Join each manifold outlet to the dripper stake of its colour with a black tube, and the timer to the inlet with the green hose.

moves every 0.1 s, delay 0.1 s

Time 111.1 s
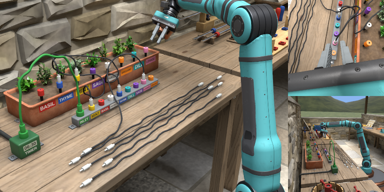C528 R513628620454570445411468533019

R483465468511483514500
R481470463511483514500
R479477459511483513500
R477483456511483513500
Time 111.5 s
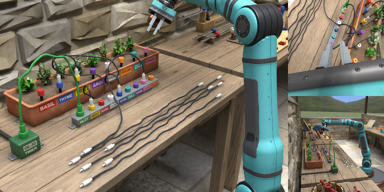C528 R507617608454570445414450510019

R476489455511483513500
R476493454511483513500
R476497453512483513500
R476499453512483513500
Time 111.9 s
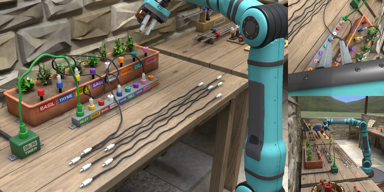C528 R499613593454570445423438485019

R475501452511483514500
R475501453511483513500
R475501453511484513500
R475501453511484513500
